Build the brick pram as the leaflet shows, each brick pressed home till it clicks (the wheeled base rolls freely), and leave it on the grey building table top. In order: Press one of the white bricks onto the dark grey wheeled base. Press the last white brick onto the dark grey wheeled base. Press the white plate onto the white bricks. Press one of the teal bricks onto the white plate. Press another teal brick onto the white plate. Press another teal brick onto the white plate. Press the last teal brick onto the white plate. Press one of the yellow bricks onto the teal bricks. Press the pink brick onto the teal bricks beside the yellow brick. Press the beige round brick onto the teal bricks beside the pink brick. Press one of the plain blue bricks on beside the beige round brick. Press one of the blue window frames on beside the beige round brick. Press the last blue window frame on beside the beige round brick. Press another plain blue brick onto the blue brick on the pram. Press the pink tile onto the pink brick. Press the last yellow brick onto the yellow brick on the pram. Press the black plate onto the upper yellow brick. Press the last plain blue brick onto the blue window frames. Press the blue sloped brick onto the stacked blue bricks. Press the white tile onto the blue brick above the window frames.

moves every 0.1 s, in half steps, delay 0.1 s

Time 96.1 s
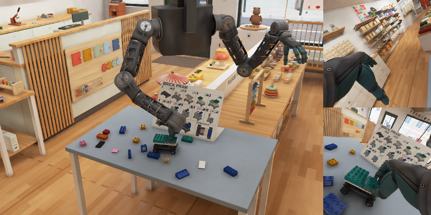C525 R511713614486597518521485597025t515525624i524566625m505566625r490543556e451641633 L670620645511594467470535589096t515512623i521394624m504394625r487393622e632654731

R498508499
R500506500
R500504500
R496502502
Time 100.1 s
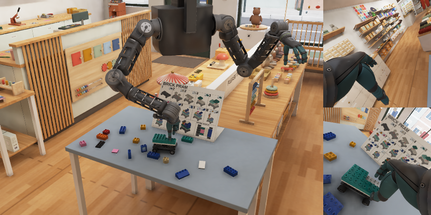C525 R511711619497600500522501597048t514515624i524578625m506578625r490539563e439640639 L670620645511594467470535589096t515512623i521394624m504394625r487393622e632654731

R578504583500514500500r500501501
R572518578501514498500
R564534568501514498500
R547550550501514498500
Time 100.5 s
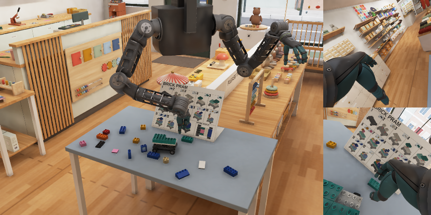C525 R527712635496600500532501595047t515515624i524578625m506578626r490540566e444646643 L670620645511594467469535589096t515512623i521394624m504394625r487393622e632654731

R529556532500512500500
R514554516500508500500
R506542506501506498500
R502524501
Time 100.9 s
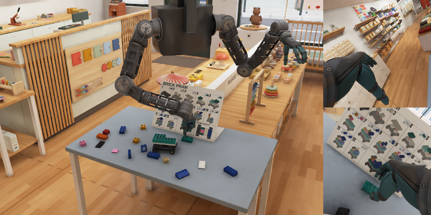C525 R534723643496600501540500592047t515515624i524578625m506578626r490541566e449651647 L670620645511594467469534589096t515512623i521394624m504394625r487393622e632654731

hold
hold
R500500500
R500502500
R500514500
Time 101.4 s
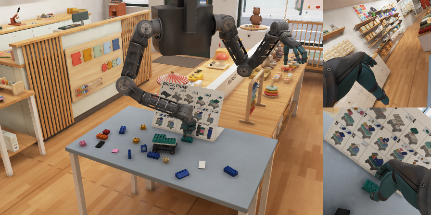C525 R534726643497600502541499591047t515515624i524578625m506578626r490541566e450651648 L670620645511594467470535589096t515512623i521394624m504394625r487393622e632654731

R502524501498500499500
R502528501
R500524500
R501514498
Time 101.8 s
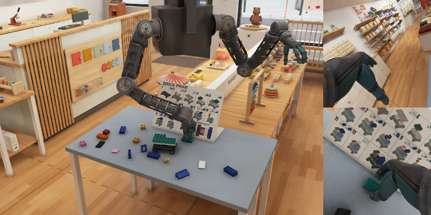C525 R535730644498600501541500591047t515515624i524578625m506578626r490541566e451652649 L670620645511594467469535589096t515512623i521394624m504394625r487393622e632654731

hold
R500500500
hold
Rt500505500i500495500m500495500
hold
